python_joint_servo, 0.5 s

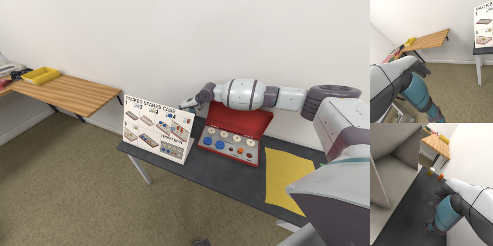R joints 82 59 -83 97 76 -40 -1, 719 -271 873, -1 0 -100, 77 64 -1, 41, tips 21 27 153, 30 88 155, 6 88 155. L joints -7 53 53 131 69 -91 9, 422 550 1114, 0 0 -100, -100 0 0, 119, tips 21 13 152, 30 -130 154, 6 -130 154. Torso joints 516. Base. Head -22 48. Camera 163 -30 1487, 62 -25 -74, -38 -93 0
right.servo_j([1.431, 1.034, -1.457, 1.700, 1.318, -0.690, -0.014])
right.gripper.move(0.041)
right.move_thumb(0.021, 0.027, 0.153)
right.move_index(0.030, 0.088, 0.155)
right.move_middle(0.006, 0.088, 0.155)
left.servo_j([-0.127, 0.917, 0.932, 2.293, 1.198, -1.586, 0.160])
left.gripper.move(0.119)
left.move_thumb(0.021, 0.013, 0.152)
left.move_index(0.030, -0.130, 0.154)
left.move_middle(0.006, -0.130, 0.154)
torso.move(0.516)
base.move(0.000, 0.000, 0.000)
head.move(-0.385, 0.838)

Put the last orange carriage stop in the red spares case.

right.servo_j([1.475, 0.828, -1.457, 1.510, 1.241, -0.728, 0.106])
left.servo_j([-0.127, 0.915, 0.933, 2.293, 1.200, -1.586, 0.159])
head.move(-0.384, 0.837)
